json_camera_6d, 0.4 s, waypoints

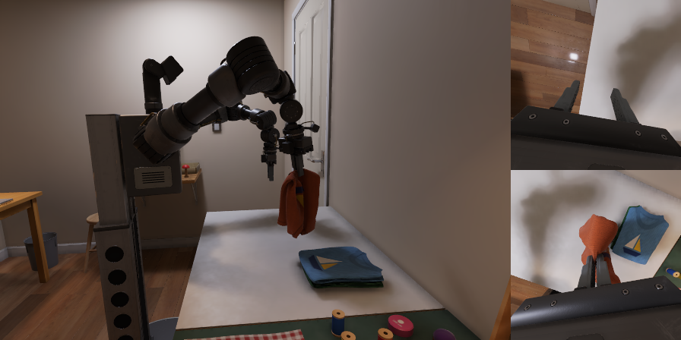R 146 7 950, 17 94 30, 63 13 -77, 5. L 76 36 1407, 2 98 18, 6 18 -98, 58. Base. Camera 468, -2 -98 -18
{"right": {"position": [0.146, 0.007, 0.950], "rotation": [0.761, -0.313, 0.568, 0.627, 0.132, -0.768], "gripper": 0.005}, "left": {"position": [0.076, 0.036, 1.407], "rotation": [0.998, -0.034, 0.056, 0.061, 0.180, -0.982], "gripper": 0.058}, "base": [0.000, 0.000, 0.000]}

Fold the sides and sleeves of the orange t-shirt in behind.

{"right": {"position": [0.183, 0.008, 0.923], "rotation": [0.637, -0.367, 0.678, 0.742, 0.053, -0.668], "gripper": 0.005}, "left": {"position": [0.076, 0.036, 1.407], "rotation": [0.998, -0.034, 0.056, 0.061, 0.176, -0.983], "gripper": 0.058}, "base": [0.000, 0.000, 0.000]}
